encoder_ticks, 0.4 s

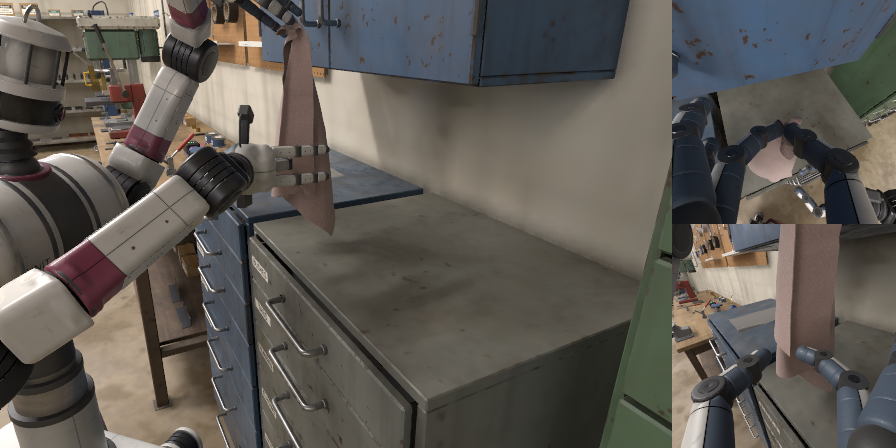R joints 103 24 109 94 -38 -36 47, 501 148 1288, -12 99 -11, 99 12 0, 25, tips 0 -22 145, 23 103 129, 0 20 147, -23 103 129. L joints 166 30 84 77 92 105 -30, 508 234 1522, 77 25 -59, 34 -94 5, 0, tips 0 9 145, 23 -78 145, 0 -7 148, -23 -78 145. Torso joints 184. Camera 875 -611 1489, -29 89 -36, 95 31 0
3215,2321,3285,3121,1614,1640,2587,25,0,-22,145,23,103,129,0,20,147,-23,103,129,3933,2388,2999,2925,3098,3237,1705,0,0,9,145,23,-78,145,0,-7,148,-23,-78,145,184

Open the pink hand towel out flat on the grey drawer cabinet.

3231,2277,3263,3100,1610,1669,2593,25,0,-22,145,23,103,128,0,21,147,-23,103,128,3933,2388,2999,2925,3098,3237,1705,0,0,-9,136,23,-77,145,0,20,133,-23,-78,145,184
